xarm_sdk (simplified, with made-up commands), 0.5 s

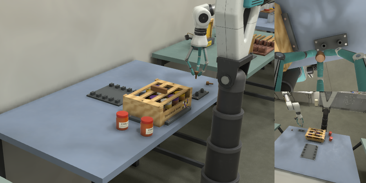R 332 -346 135, 1 -1 -100, -64 -76 0, 18, tips 0 -15 199, 13 8 199, -13 7 199. Base. Camera -561 1389 800, 55 -75 -37, -80 -60 3
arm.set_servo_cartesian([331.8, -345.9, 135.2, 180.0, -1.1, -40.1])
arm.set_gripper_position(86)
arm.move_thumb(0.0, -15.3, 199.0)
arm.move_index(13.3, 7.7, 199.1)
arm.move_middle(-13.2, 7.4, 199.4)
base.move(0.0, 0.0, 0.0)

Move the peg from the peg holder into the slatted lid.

arm.set_servo_cartesian([388.1, -231.9, 146.0, 179.9, 0.0, -40.2])
arm.set_gripper_position(13)
arm.move_thumb(0.0, -9.9, 197.1)
arm.move_index(5.8, 3.8, 196.4)
arm.move_middle(-5.2, 2.8, 196.6)
base.move(-0.1, 0.0, 0.0)
